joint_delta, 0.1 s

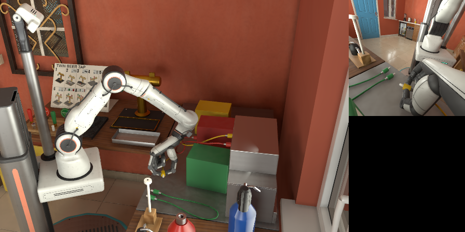R joints 4 34 98 -53 111 163, 461 -148 30, -10 -42 -90, -99 14 5, 3, tips 24 48 153, 26 82 156, 9 63 90, -14 59 80, -31 60 73. Torso joints 409. Base. Camera 179 -1450 1072, 23 85 -48, 96 -27 -2

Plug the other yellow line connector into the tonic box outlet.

R446458514473540472497t505521491i504480488m500502498r500502498l500501499 B500500500
